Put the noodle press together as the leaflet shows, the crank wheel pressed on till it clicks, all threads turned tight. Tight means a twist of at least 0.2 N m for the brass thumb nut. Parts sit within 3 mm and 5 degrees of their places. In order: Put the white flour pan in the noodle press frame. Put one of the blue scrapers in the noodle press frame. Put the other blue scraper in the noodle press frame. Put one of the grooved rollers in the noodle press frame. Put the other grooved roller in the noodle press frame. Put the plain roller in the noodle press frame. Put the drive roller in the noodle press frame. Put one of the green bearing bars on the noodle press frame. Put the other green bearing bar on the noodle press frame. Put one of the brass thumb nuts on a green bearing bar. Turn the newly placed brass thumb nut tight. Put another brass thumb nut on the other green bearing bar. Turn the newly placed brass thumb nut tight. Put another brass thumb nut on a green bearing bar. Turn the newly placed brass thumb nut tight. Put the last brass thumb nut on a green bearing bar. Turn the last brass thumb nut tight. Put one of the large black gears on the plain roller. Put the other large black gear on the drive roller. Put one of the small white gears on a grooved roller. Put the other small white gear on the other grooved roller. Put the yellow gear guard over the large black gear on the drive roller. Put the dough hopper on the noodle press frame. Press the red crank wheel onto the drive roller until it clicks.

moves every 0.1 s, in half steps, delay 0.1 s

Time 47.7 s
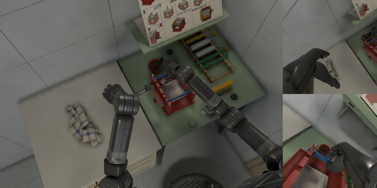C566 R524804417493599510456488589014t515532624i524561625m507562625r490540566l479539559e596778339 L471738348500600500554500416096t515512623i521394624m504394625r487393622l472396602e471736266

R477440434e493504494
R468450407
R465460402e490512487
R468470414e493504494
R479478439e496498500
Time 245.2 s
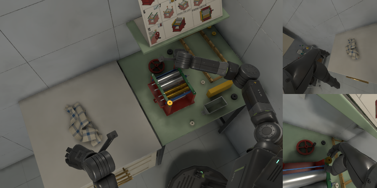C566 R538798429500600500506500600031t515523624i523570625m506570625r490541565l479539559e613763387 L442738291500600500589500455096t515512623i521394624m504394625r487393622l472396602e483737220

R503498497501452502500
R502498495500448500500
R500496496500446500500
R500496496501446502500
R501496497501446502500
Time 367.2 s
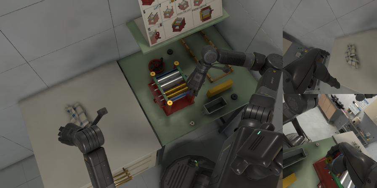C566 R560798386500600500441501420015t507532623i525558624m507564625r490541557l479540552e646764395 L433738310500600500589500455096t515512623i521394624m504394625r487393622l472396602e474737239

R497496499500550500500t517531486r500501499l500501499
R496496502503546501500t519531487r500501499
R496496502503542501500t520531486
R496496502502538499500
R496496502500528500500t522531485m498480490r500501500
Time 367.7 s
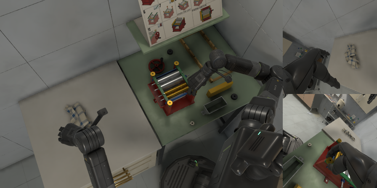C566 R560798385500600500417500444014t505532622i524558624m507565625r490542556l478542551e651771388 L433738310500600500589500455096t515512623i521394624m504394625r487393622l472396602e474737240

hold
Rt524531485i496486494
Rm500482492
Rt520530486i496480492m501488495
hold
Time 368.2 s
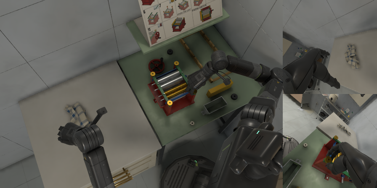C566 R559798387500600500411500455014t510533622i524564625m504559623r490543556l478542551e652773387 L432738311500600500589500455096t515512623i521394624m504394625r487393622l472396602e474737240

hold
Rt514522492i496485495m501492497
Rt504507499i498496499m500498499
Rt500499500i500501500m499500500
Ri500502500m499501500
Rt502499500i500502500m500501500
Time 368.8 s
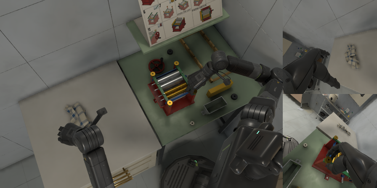C566 R559798387500600500411500455016t509531623i525564625m504561624r490543556l478542551e652773387 L432738310500600500589500455096t515512623i521394624m504394625r487393622l472396602e474737239

Rt502498500i500502500m500502500
Rt503494500i500505500m501506500r500499502l500499501
Rt505493501i499504500m501508500l500499503
Rt504495501i499502500m502508501r500498506l501498506
Rt503499501m502504501r500499504
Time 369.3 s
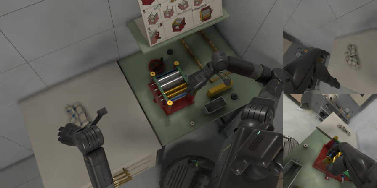C566 R560798386500600500410500455029t512525623i525570625m504568624r490542558l478541552e652773387 L433738310500600500589500455096t515512623i521394624m504394625r487393622l472396602e474737240

Rm502500501
Rm501498500r500500502l500500502
hold
Rr500500502l500500502
Rr500500502
Rl500500502
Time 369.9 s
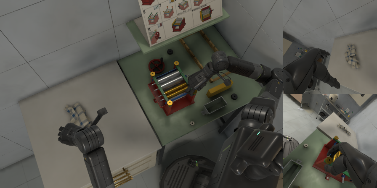C566 R560798386500600500411500455031t515524624i524570625m506570625r490541564l479539559e652773387 L433738310500600500589500455096t515512623i521394624m504394625r487393622l472396602e474737240

R499498498500490500500r500500502
R499498498500472500500r500499501
R499498498500456500500
R499498498502450499500e478460535
R499498498502448499500
R499496498500446500500
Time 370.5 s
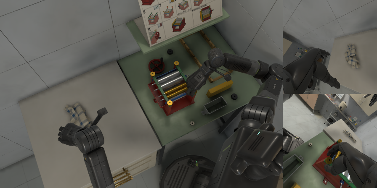C566 R560798386500600500424501434031t515524624i524570625m506570625r490540566l478539560e649768391 L433738310500600500589500455096t515512623i521394624m504394625r487393622l472396602e474737240

R499496498498446501500
R499496498500446500500e467424540
R499498498500448500500
R502498499501452502500
R503496501501456502500e450344525
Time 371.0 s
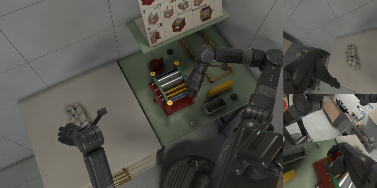C566 R559798386501600500461501408031t515524624i524570625m506570625r490540566l478539560e641750401 L433738310500600500589500455096t515512623i521394624m504394625r487393622l472396602e474737240

R502496499500458500500
R498498494500462500500
R498500496500476500500
hold
hold
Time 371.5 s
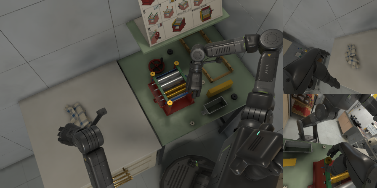C566 R559798386500600501493501400031t515524624i524570625m506570625r490540566l478539560e629724405 L432738310500600500589500455096t515512623i521394624m504394625r487393622l472396602e474737240

hold
hold
hold
hold
hold
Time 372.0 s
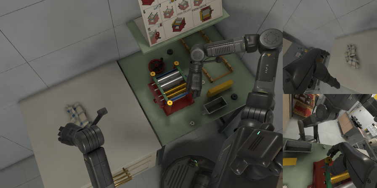C566 R559798386500600500493500400031t515524624i524570625m506570625r490540566l478539560e628724405 L433738310500600500589500455096t515512623i521394624m504394625r487393622l472396602e474737240

hold
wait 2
R501496497501498502500t500502500i500497500m500498500
Rt500504500i500495500m500495500
Rt500504500i500495500
R503498497t500504500i500495500m500495500
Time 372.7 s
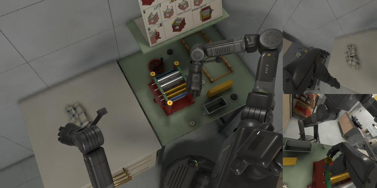C566 R559798386500600501494501400027t515526624i524567625m506568625r490540566l478539560e629724405 L433738310500600500589500455096t515512623i521394624m504394625r487393622l472396602e474737240

Rt500504500i500494500m500495500
Rt501500500i499499500m500499500
Rt502513496i498494497m500494497r500500499l501500499
Rt503526490i498487495m499488494r500500497l501500497
R501498497500504500500t504535485i497482493m499484492
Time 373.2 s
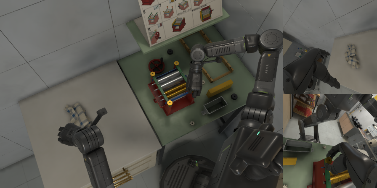C566 R560798386500600501494501400019t515529624i524563625m506564625r490540565l479539559e629724405 L433738310500600500589500455096t515512623i521394624m504394625r487393622l472396602e474737240

R501496497500518500500t503533486r500500497l501500497
R501496497500534500500m499483493r500500497l501500497
R500496496500542500500t502526490i498486495m500486494r500500497
R498498496500548500500t504526490m500486494r500500497l500500498e560668473
R497498497500552500500t507531487i498485495m500482492r500500497l500500498
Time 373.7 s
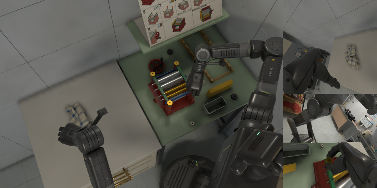C566 R560798386500600500472500404017t512531624i523561625m507564625r491540560l479539555e637736404 L433738310500600500589500455096t515512623i521394624m504394625r487393622l472396602e474737240

R499498498500558500500t508534485m498482492l500500498
R497496499500560500500t510533485m498481491r499501498l500501498
R497496499501558502500t513533486
R496496500503554501500t515533485i498489495m498480490
R494496502502550499500t517533485m497479490r500502499l500501499
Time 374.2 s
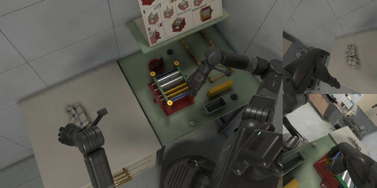C566 R560798385500600500433499426015t506532623i523557624m508566625r490540557l479540552e647765394 L433738310500600500589500455096t515512623i521394624m504394625r487393622l472396602e474737239

R494496502500548500500
R496496502500542500500t519532485l500501499
R494496500501536502500
R494496502503524501500t523531486r500501499
hold
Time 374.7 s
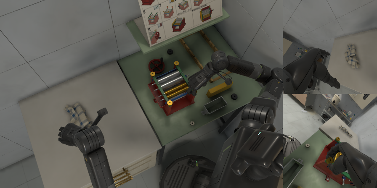C566 R560798385500600499412500452012t503533622i525555623m506566625r490542556l478542551e652772387 L433737310500600500589500455096t515512623i521394624m504394625r487393622l472396602e474737240

Rt525532485m499478490
hold
Rt526533484
hold
Ri496490496m503479490
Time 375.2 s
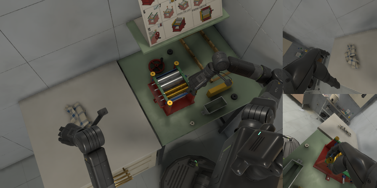C566 R560798385500600500411500453012t505533622i525556623m502565625r490543556l478542551e652773386 L433737310500600500589500455096t515512623i521394624m504394625r487393622l472396602e474737240

Rt516520493i498493498m502487495
Rt502504499i499498499m500497499
Rt499499500i500500499m499500500
R494496502t500499500i500502500m499501500
Rt501499500i500503500m499502500e503492503
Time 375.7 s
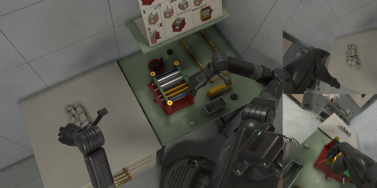C566 R560798385500600500411500454015t503531622i526556623m502567626r490543556l478542551e652773386 L433737310500600500589500455096t515512623i521394624m504394625r487393622l472396602e474737240

Rt502498500i500503500m499502500
Rt505492501i500509501m501506500r500498502l500499502
R496496502500502500500t509492502i500512502m503504500r500499503l500499503
Rt508495502i497511502m503502500r500498507l501497504
Rt506499501i498504501m503498500l501499505
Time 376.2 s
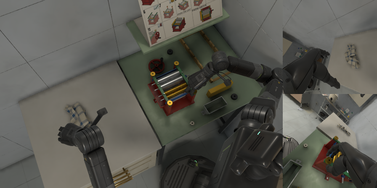C566 R560798386500600500411500455033t511523624i525570625m504572626r490541559l478540554e652772387 L433738310500600500589500455096t515512623i521394624m504394625r487393622l472396602e474737240

R501498497
Rr500500502l500500503
Rr500500502
Rt501500500r500500502l500500502
Rr500500502
hold
R501484497
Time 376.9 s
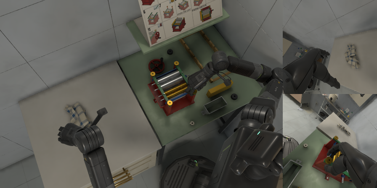C566 R560798386500600500411500455032t515523624i524570626m506570626r490540565l478539559e652772387 L433738310500600500589500455096t515512623i521394624m504394625r487393622l472396602e474737240

R501466497
R502462499498508505500
R503470503496518510500
R507484506493526514500
R512492512491532515500t500498500i500501500m501502500
